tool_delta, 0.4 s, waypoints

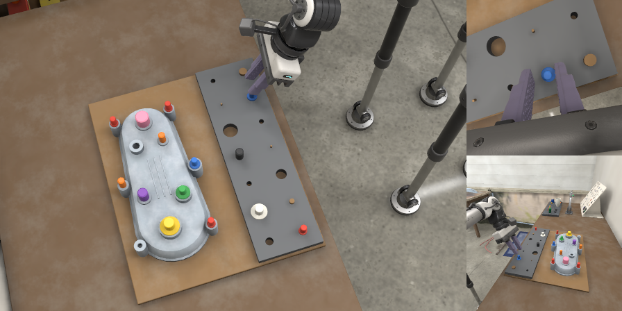R 25 1054 642, -46 88 -8, -17 0 99, 25. Base. Camera 1134, -1 91 42, 100 1 0

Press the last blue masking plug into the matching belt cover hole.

R479501498500499500500 B500500500
